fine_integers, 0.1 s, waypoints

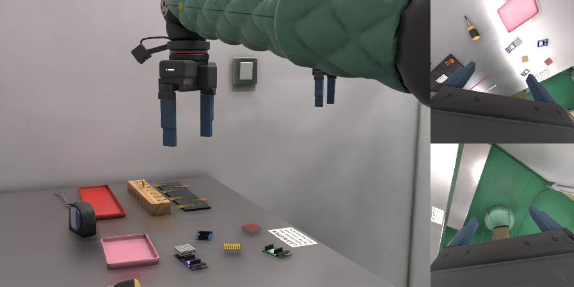R 611 -190 262, 0 0 -100, 0 -100 0, 110. L 655 492 249, 0 0 -100, 1 -100 0, 110. Camera 236 1198 362, 46 -88 -16, -89 -46 0
61115,-19008,26172,31385,-3,-26,11000,65452,49156,24854,-31408,-93,-47,11000

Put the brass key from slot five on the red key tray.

61214,-19037,26155,31401,1,-18,11000,69065,44847,24284,-31417,-7,16,11000
